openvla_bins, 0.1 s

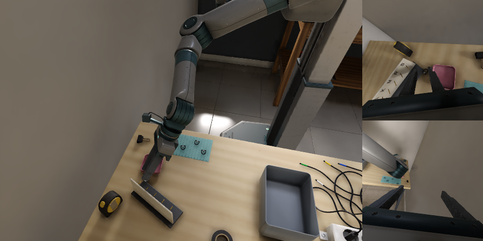R 41 -554 937, -59 79 -16, -81 -57 14, 128. L -121 180 785, -46 80 39, -13 -50 86, 36. Camera 739, -1 -69 -72

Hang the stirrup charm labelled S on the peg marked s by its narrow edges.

128 128 128 128 128 128 255 128 128 128 131 107 122 71
